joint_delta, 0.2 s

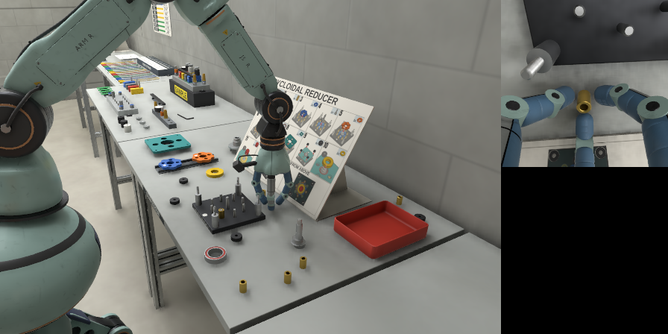R joints 24 36 101 5 34 -69, 440 -208 824, 0 -1 -100, 75 66 -1, 23, tips 0 -19 147, 17 9 147, -17 10 147. Torso joints 253. Base. Camera -169 -784 1305, 62 66 -42, 73 -68 0

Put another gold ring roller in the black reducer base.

R500499501500500500493t500506500i495497500m505497500
